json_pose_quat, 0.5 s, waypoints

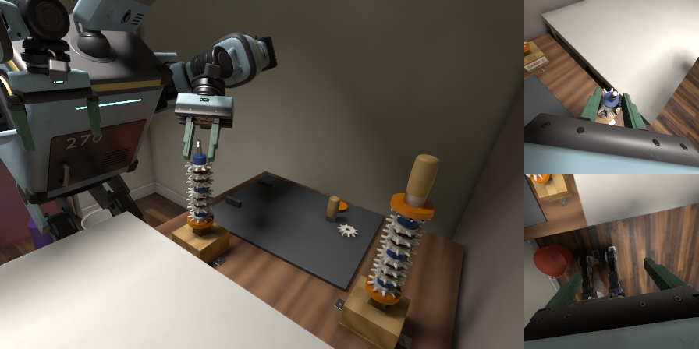R 291 -164 1007, 0 0 -100, 0 -100 0, 110. L 524 -31 998, 39 -59 -70, -83 -55 0, 36. Base. Camera 903 -399 1208, -48 76 -43, 83 56 7
{"right": {"position": [0.291, -0.164, 1.007], "rotation": [0.000, 1.000, 0.000, 0.000], "gripper": 0.110}, "left": {"position": [0.524, -0.031, 0.998], "rotation": [0.183, 0.813, -0.437, 0.339], "gripper": 0.036}, "base": [0.000, 0.000, 0.000]}

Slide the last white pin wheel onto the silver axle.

{"left": {"position": [0.516, -0.018, 1.001], "rotation": [0.182, 0.813, -0.437, 0.339]}}
